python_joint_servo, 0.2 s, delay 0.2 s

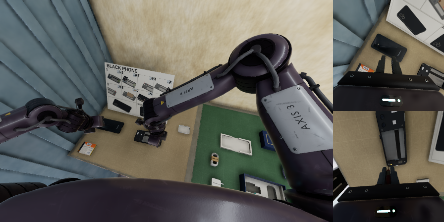R joints 103 -9 -126 97 -51 9 -62, 359 72 909, 0 0 -100, 97 -22 0, 10. L joints 97 96 -115 130 -55 -31 -51, 402 382 971, 44 12 -89, 26 -97 0, 17. Torso joints 809. Base. Head 5 54. Camera 128 10 1510, 58 5 -81, 9 -100 0
right.servo_j([1.806, -0.165, -2.191, 1.694, -0.893, 0.154, -1.077])
right.gripper.move(0.010)
left.servo_j([1.688, 1.684, -2.013, 2.266, -0.955, -0.543, -0.894])
left.gripper.move(0.017)
torso.move(0.809)
base.move(0.000, 0.000, 0.000)
head.move(0.089, 0.942)

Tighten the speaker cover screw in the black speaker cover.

right.servo_j([1.815, -0.165, -2.203, 1.694, -0.874, 0.163, -1.960])
right.gripper.move(0.000)
head.move(0.091, 0.943)
